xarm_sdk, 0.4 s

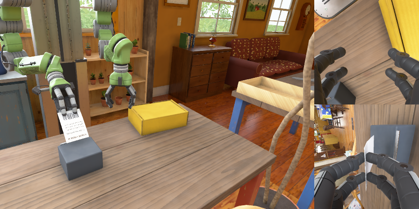R 494 -133 174, 86 0 -50, -50 0 -86, 0, tips 18 -6 146, 18 5 145, -18 5 145, -18 -7 146. L 444 100 140, 0 0 -100, 54 84 0, 66, tips 19 41 147, 18 -41 147, -18 -40 146, -18 41 146. Base. Camera 1214 -305 538, -71 56 -41, 59 80 7
right.set_servo_cartesian([493.8, -132.6, 173.8, -120.3, -0.2, -90.1])
right.set_gripper_position(0)
right.move_thumb(18.5, -6.5, 146.3)
right.move_index(18.4, 5.3, 145.4)
right.move_middle(-18.4, 5.5, 145.2)
right.move_ring(-18.4, -6.6, 145.9)
left.set_servo_cartesian([444.0, 100.0, 139.9, -179.9, 0.0, 147.1])
left.set_gripper_position(442)
left.move_thumb(18.6, 40.8, 146.8)
left.move_index(18.4, -40.8, 146.5)
left.move_middle(-18.4, -40.4, 146.5)
left.move_ring(-18.4, 40.8, 146.4)
base.move(0.0, 0.0, 0.0)

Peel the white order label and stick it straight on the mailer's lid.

right.set_servo_cartesian([459.9, -132.6, 189.8, -120.1, -0.1, -90.1])
right.set_gripper_position(3)
right.move_thumb(18.5, 1.0, 143.0)
right.move_index(18.4, -2.7, 142.4)
right.move_middle(-18.4, -1.5, 142.2)
right.move_ring(-18.4, 3.8, 140.8)
left.set_servo_cartesian([443.4, 99.7, 140.3, -179.9, 0.0, 147.1])
left.set_gripper_position(446)
left.move_thumb(18.7, 40.9, 147.0)
left.move_index(18.4, -41.1, 146.5)
left.move_middle(-18.4, -40.8, 146.5)
left.move_ring(-18.4, 41.2, 146.5)
base.move(0.0, -0.1, 0.0)
